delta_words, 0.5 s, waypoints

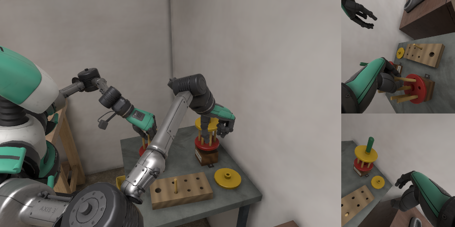R 119 385 548, 1 100 0, 84 -1 54, 41, tips 15 19 125, 23 74 126, 6 75 125, -10 40 66, -21 39 59. L -107 491 699, 13 94 32, -93 0 36, 0, tips 15 -36 124, 16 -58 126, 7 -44 71, -10 -40 63, -21 -40 57. Base. Camera 687, -2 48 88, 100 4 0

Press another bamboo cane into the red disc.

R right 0 close 1t500500500i500500500m500500500r500500500l500500499 L right 7 down 6 away 2 tipaway 0 open 1t500498501i501502500m500500501r500500501l500500500 B500500500
